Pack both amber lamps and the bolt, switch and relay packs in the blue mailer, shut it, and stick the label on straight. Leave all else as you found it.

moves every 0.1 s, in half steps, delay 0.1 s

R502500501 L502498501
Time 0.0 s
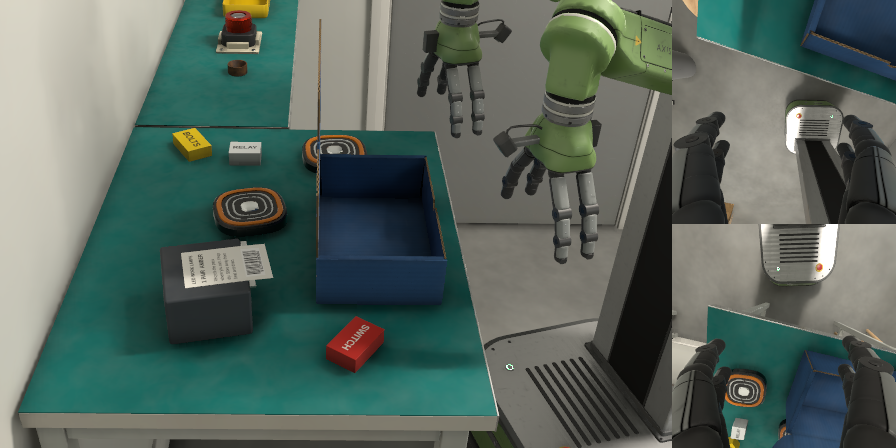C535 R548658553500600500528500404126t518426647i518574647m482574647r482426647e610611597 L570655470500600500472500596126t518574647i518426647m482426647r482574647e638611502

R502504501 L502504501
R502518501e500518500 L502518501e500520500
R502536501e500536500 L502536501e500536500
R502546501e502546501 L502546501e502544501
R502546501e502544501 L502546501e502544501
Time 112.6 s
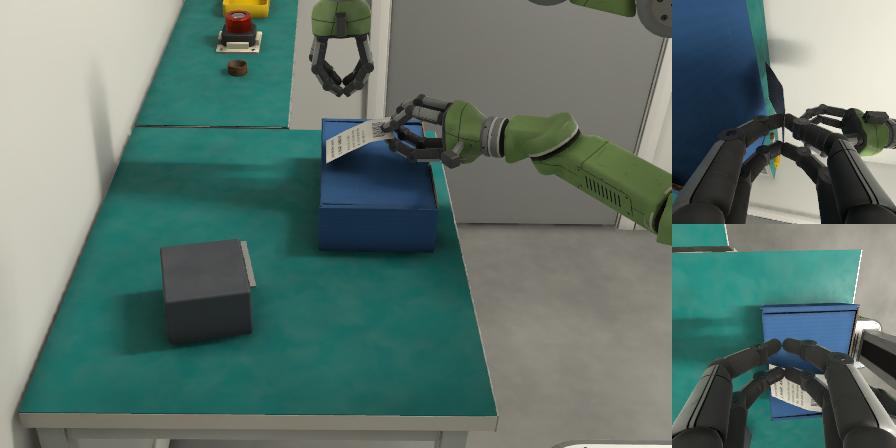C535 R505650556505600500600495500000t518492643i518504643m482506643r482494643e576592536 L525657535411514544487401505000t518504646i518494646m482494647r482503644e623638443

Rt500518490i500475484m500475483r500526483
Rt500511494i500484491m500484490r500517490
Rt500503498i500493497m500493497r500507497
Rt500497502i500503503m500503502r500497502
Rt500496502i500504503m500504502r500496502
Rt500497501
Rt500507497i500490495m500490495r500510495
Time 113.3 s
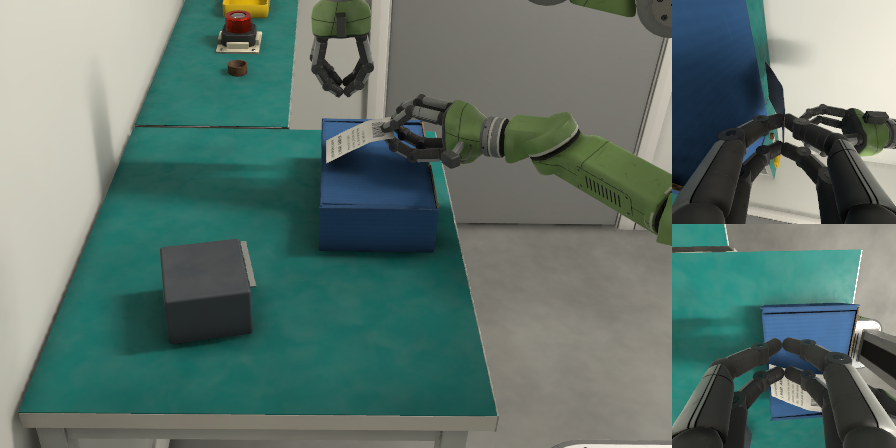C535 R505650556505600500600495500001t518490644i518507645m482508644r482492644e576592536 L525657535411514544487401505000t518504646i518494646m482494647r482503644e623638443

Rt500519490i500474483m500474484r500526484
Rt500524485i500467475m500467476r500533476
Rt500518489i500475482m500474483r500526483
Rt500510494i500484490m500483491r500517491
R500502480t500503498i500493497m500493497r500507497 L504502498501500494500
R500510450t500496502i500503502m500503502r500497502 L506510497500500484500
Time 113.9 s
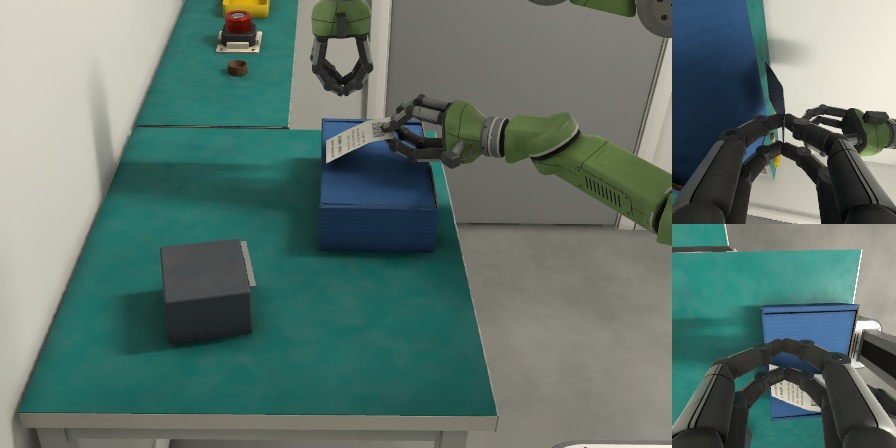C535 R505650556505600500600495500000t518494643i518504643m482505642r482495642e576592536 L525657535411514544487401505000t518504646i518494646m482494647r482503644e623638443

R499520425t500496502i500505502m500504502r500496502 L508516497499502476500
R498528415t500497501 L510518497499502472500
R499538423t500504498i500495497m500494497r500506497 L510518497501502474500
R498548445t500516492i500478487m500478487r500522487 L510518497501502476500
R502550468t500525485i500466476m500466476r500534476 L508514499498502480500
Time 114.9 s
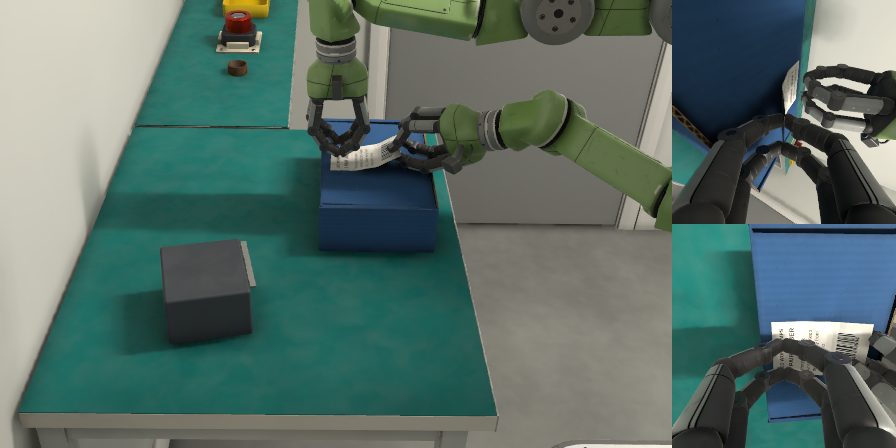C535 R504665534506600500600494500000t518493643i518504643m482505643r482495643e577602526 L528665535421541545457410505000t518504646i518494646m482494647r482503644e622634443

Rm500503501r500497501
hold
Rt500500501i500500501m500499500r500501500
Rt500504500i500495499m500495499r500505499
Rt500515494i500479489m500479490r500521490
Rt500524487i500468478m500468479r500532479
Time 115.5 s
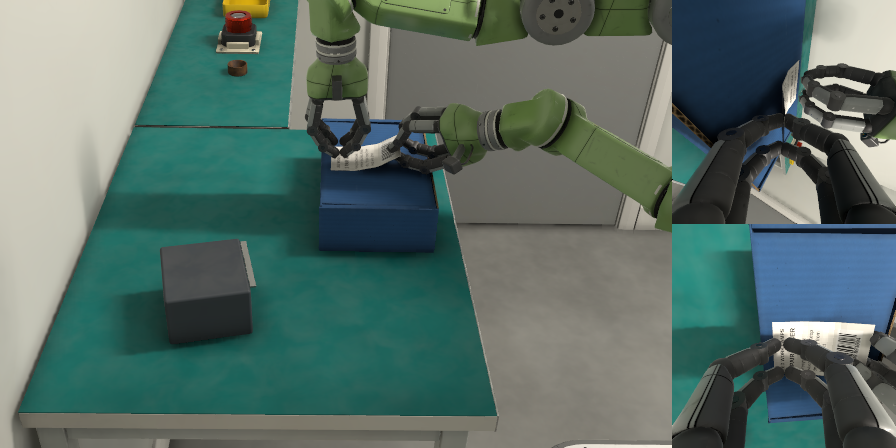C535 R504665534505600500600495500000t518492644i518505645m482507644r482494644e577602526 L528665535421541545457410505000t518504646i518494646m482494647r482503644e622634443

Rt500520488i500472481m500472481r500528481
Rt500512493i500481489m500481489r500519489
R502500498t500505497i500491495m500491495r500509495
R502510498t500498500i500501500m500501500r500499500
R502516498t500497501i500503501m500502501r500497501
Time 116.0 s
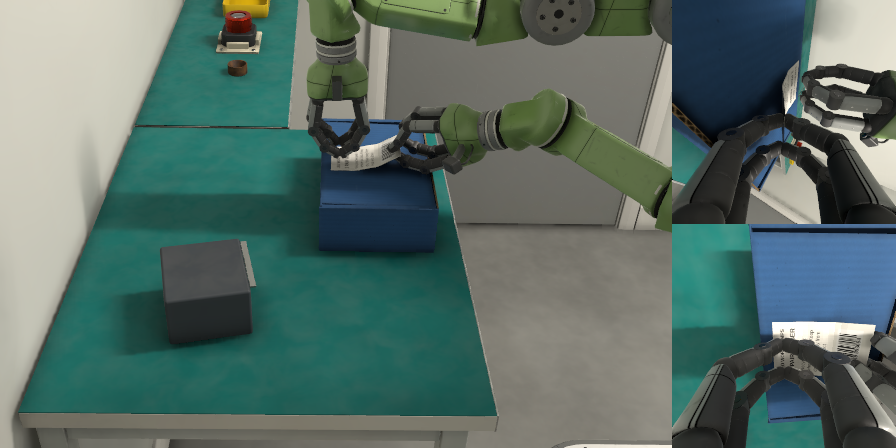C535 R504666534505600500600495500000t518493644i518504644m482506644r482495644e577602526 L528665535421541545457410505000t518504646i518494646m482494647r482503644e622634443

R502516498
R502512498t500500499i500499500m500499500r500501500
R502508498t500512494i500483491m500483491r500518491
R506508497t500522488i500470479m500469479r500530480
R516506498t500524486i500467476m500466476r500533477
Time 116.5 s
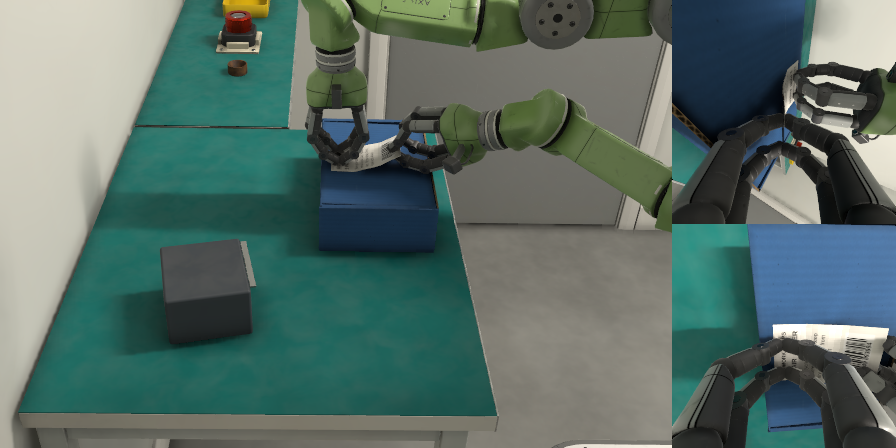C535 R504669534505600500600495500000t518494643i518504644m482506643r482495643e577604526 L528665535421541545457410505000t518504646i518494646m482495647r482503643e622634443

R524506499 L500498498
R530506497t500523487i500467477m500466477r500533478
R532506498
R530506497 L498498498
R526506499t500523487i500466476m500466477r500534477
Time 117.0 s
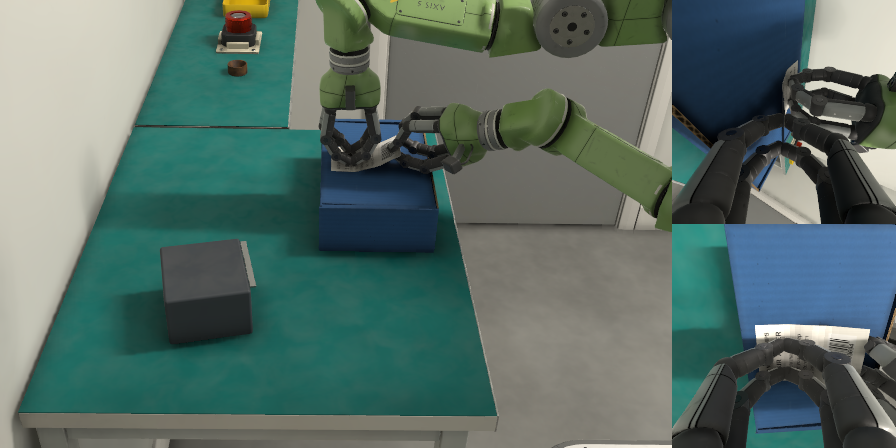C535 R510669534504600500600496500000t518495643i518505644m482505644r482495644e584607525 L528665534421541546457410505000t518504646i518494646m482494647r482503643e622634443

R520506498i500465476 Lt501478486i499531480m500534476r500474483
R516506500t500524486m500466477r500535476 L498498500498498500500t501476484i499534476m500537473r500470480
R512508499 Lt500474483i499536474m500539471r500468478
R510508499t500525485m500466477r500536476 Li499536474
Rm500466476 L498496498i499536474
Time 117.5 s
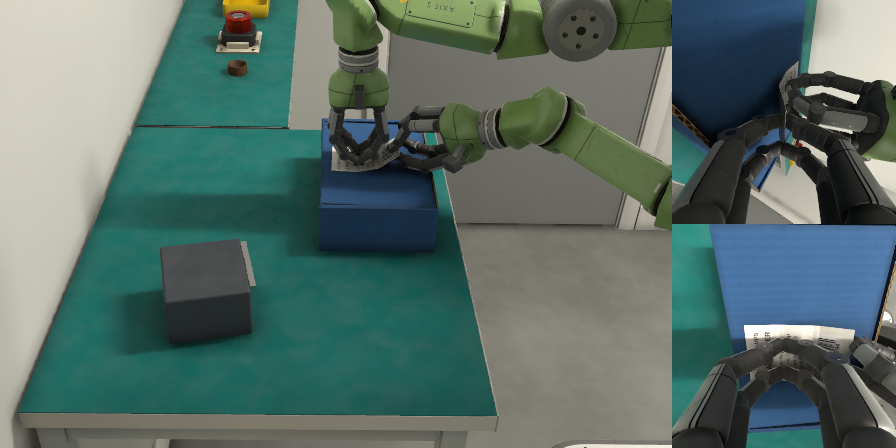C535 R512669534504600500600496500000t518495644i518504644m482504644r482494644e586608525 L528665535421541545456410505000t519504646i518494646m482494647r482503643e622634443

Li499536474
Lt500483490i499526485m500528483r500478487
Lt500496498i500507497m500507497r500494498
Lt500501500i500499500m500499500r500501500
Ri500465475 Lt500501500i500499500m500498500r500501500
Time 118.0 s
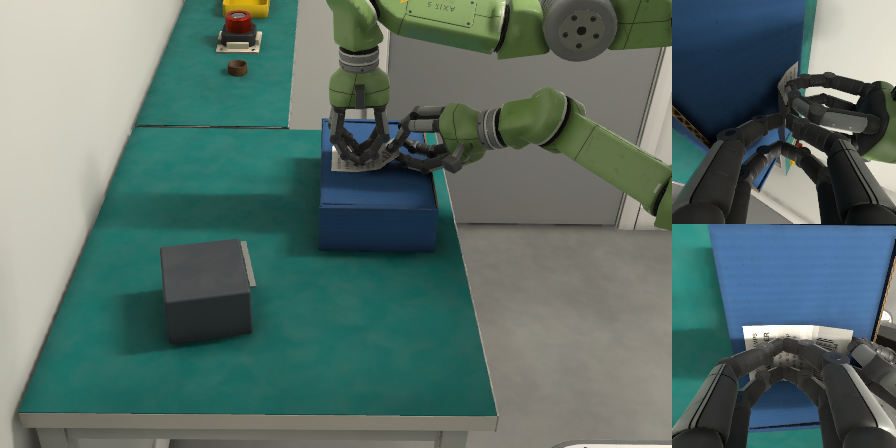C535 R512669534505600500600495500000t518495644i518504644m482504644r482495644e586608525 L527665534421541545456410505000t519504646i518493646m482495647r482503644e622634443

Rr500536475 Lt500502500i500499500m500497500r500502500
Rm500465475 Lt500502499i500499499m500497500r500502500
Lt500507500i500496499m500492500r500508501
Lt500508501i500495499r500508502
Li500495499m500495499r500507502
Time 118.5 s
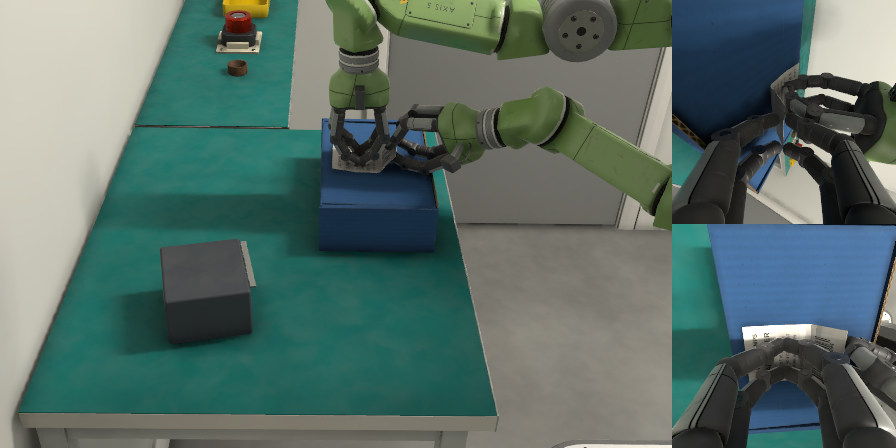C535 R512669534505600500600495500000t518495644i518504645m482504645r482495644e586608525 L527664534420541545456410505007t519510645i518487647m482487647r482510645e621634444

Lt500506501i500495499
Lt500506501i500494499r500503501
Lt500507502i500494500
Lt500507502i500493501
Lt500508502
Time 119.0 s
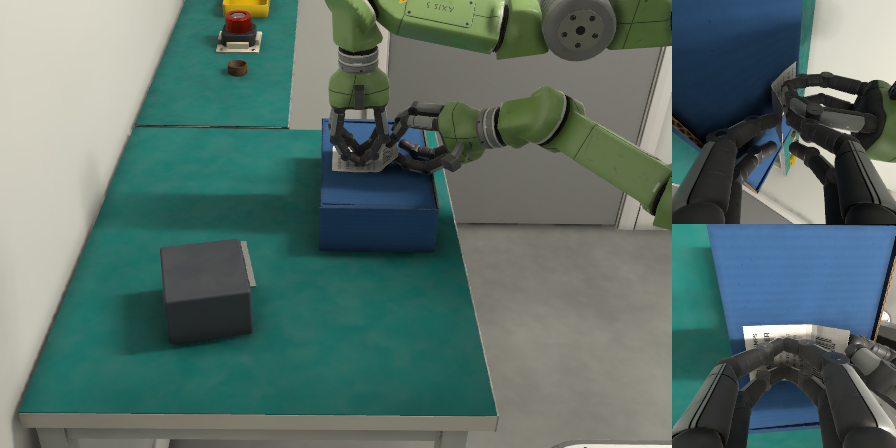C535 R512669534505600500600495500000t518495644i518504645m482504645r482495645e585608525 L527664535421541545457410506009t519512645i518487645m482485646r482514646e621634444

Lt500508502i500492502
L506500497
L517500496t500508503i500491502
L531500496t500508503i500491502
L547500495
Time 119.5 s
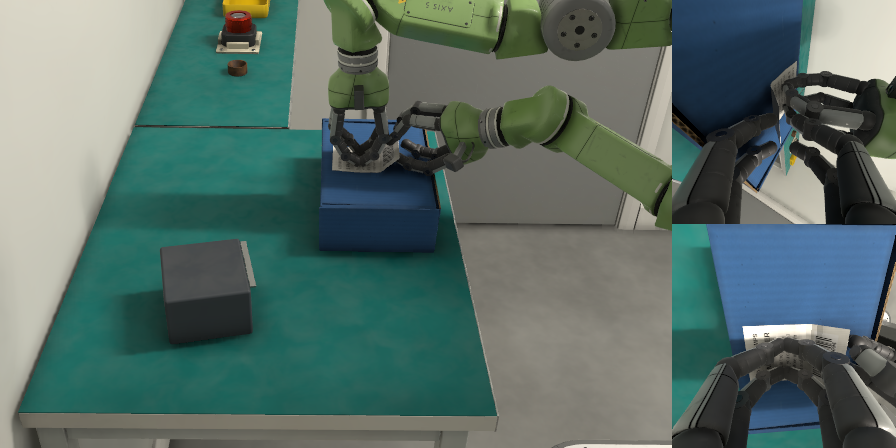C535 R512669534506600500600494499000t518495644i518505645m482504645r482495645e585608525 L528664534420541545457410506017t518517647i518484647m482485646r482515646e622634443

L557502495
L553504494t500496499
L541504495t500494498i500497498
L519504496
hold
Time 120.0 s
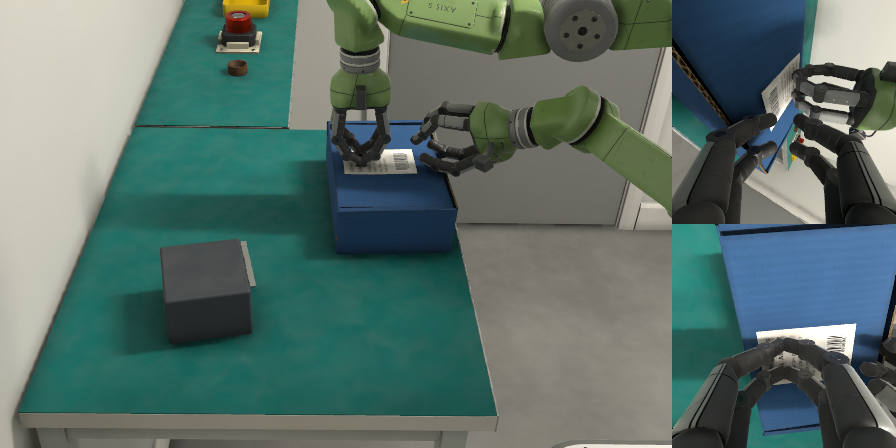C535 R512669534505600500600495500000t518496644i518505645m482504645r482495644e586608525 L539663533421541545457410506016t518516647i518485646m482485646r482515646e627636439

hold
R510508499500492500500t500522486i500466476m500466476r500534477 L516498482496492504500t500504500i500488501m500495500r500505500
R516506500500486500500t500509494i500481488m500482488r500519489 L532490463489482509500t500510500i500481501m500490500r500511500
R530506499t500488501i500508499m500509499r500492500 L544484451486476513500t500512500i500478500m500488500r500512500
R542506499t500478502i500524502m500524502r500476502 L545482441486474513500i500480500
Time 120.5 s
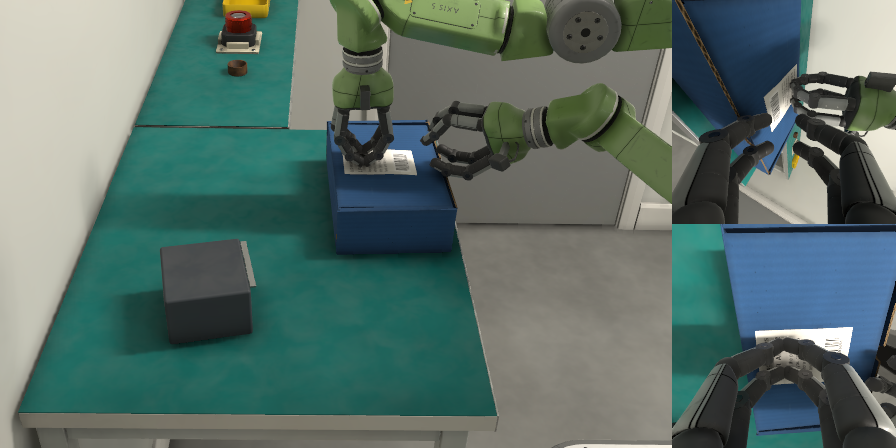C535 R514669534504600501600496506000t518494644i518504645m482505645r482495645e587609525 L543662528416540536459409507032t518522647i518474646m482479646r482521646e629636437

R551506498t500477503i500525503m500524503r500475503e541508497 L541478428490476513500i500497500e512504487
R555508496t500480502i500519502m500518502 L534480413494480513500i500507500e524510448
R557510495t500487501r500487501 L527482404499484512500i500509500e526510435
R555512494t500495500r500494500 L521486404501484510500i500506500e526508433
R549514494499498494500t500502500r500504500 L518486414501486508500i500503500
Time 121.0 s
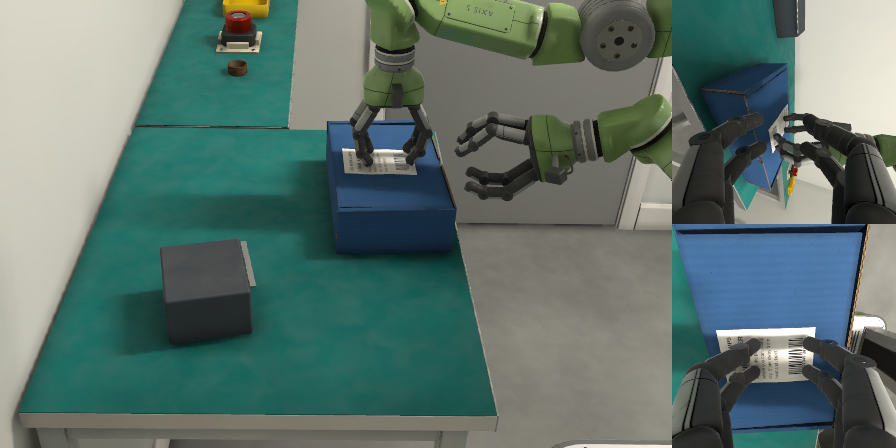C535 R527668534502600500600498506048t518465647i518530647m482530647r482461646e601612524 L552657504407532516469405505042t518528647i518470646m482472646r482528646e637638422

R538508498t500505500r500507500 L516490427501488508500
R524484501r500509500 L512492451501492506500
R509454507r500510500 L507496471500494504500
R500422520r500505500 L504496486
R500410536r500502500 L503498494
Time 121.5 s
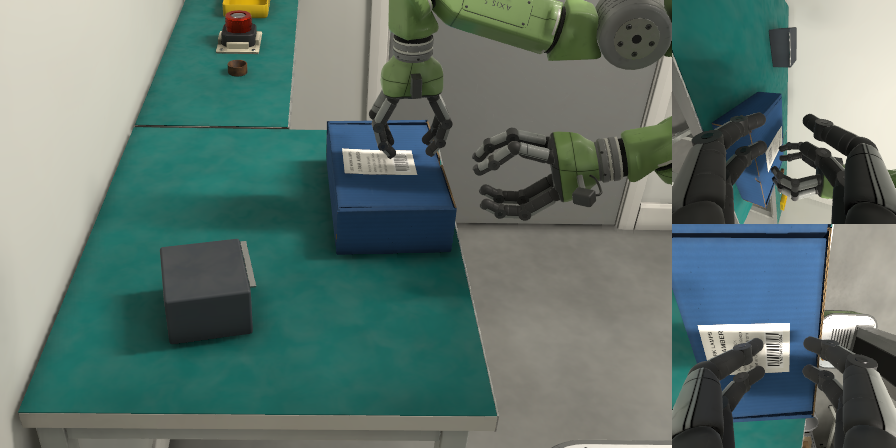C535 R531662535505600500600495506044t518470647i518530646m482530646r482469646e605610524 L555655493405528511472404503041t518528647i518472646m482472646r482528646e640638413

R500414556
R498428572e477458528
R497448578
R497468576
R500482556
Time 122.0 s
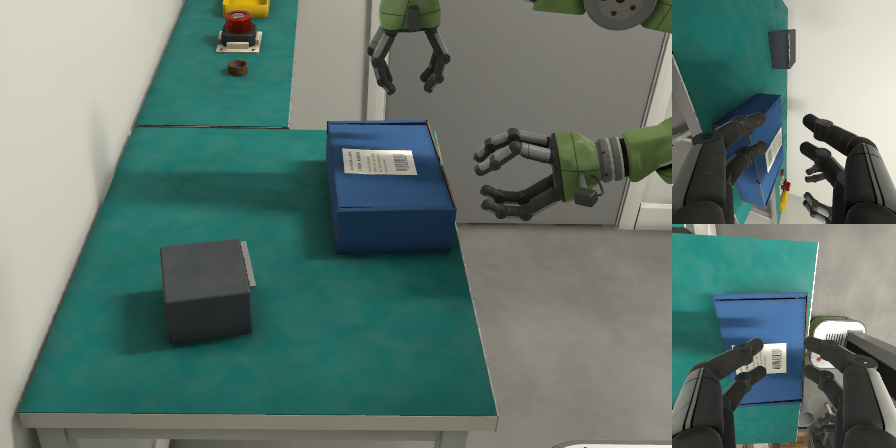C535 R530643552505600500600495506044t518470647i518530646m482530646r482470646e600598530 L555655492404528510472404503041t518528647i518472646m482472646r482528646e640638413

R500488534
R500494514
hold
hold
L502500498
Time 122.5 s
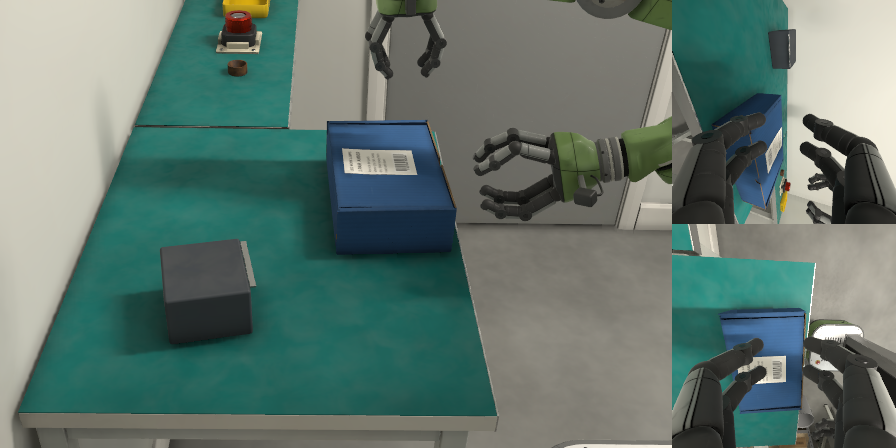C535 R530642559505600500600495506044t518470647i518530646m482530646r482470646e598596533 L555655492405528510472404503041t518528647i518472646m482472646r482528646e640638413

R502498498
hold
hold
L502500500
hold
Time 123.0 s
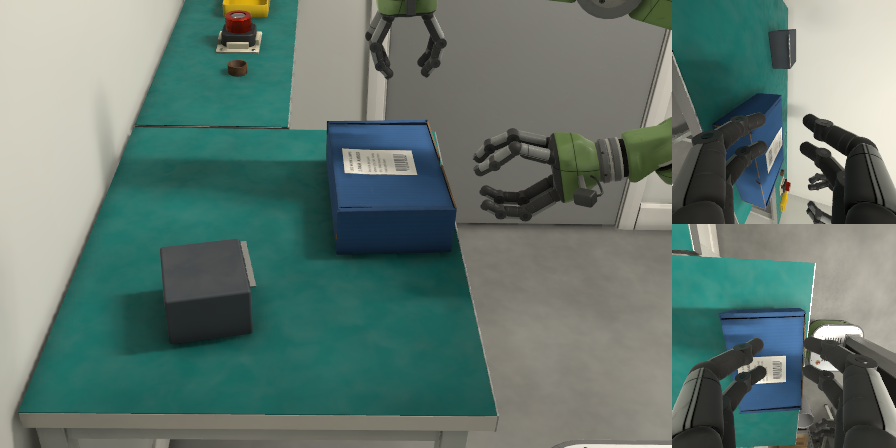C535 R530642559505600500600495506044t518470647i518530646m482530646r482470646e598596533 L555655492405528510472404503041t518528647i518472646m482472646r482528646e640638413

L502500498
hold
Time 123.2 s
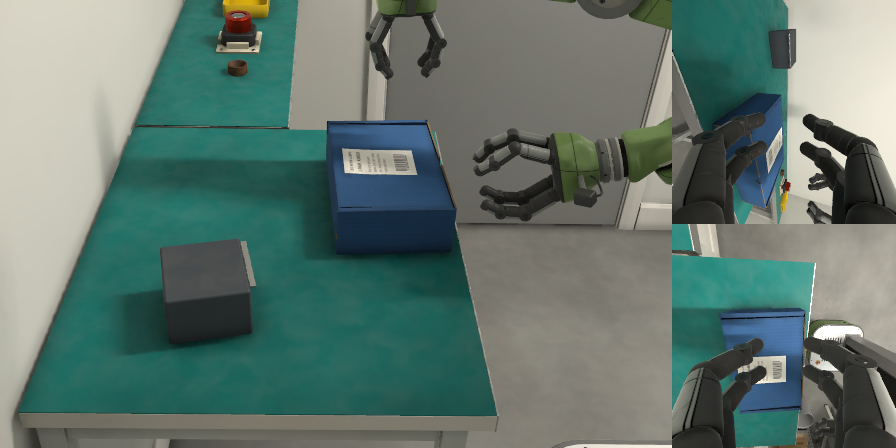C535 R530642559505600500600495506044t518470647i518530646m482530646r482470646e598596533 L555655492405528510472404503041t518528647i518472646m482472646r482528646e640638413

hold
hold
hold
hold
hold
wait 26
done
